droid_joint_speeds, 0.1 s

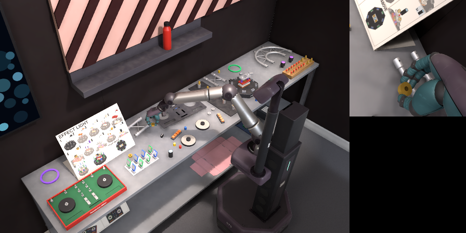R joints -25 42 19 63 -13 39 -1, 601 416 114, 1 0 -100, 74 68 1, 17, tips 15 32 124, 24 64 125, 5 63 124, -9 41 57, -21 41 52. Torso joints 444. Base. Camera -693 1327 1588, 57 -48 -67, -65 -76 -1

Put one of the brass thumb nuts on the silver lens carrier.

[1.00, -0.06, 0.84, 0.09, 0.50, 0.60, -1.64, 0.98, 0.000, 0.000, 0.000, 0.000, 0.000, 0.000, 0.000, 0.000, 0.000, 0.000, 0.000, 0.000, 0.000, 0.000, 0.000, 0.000, 0.000, 0.000, 0.00]
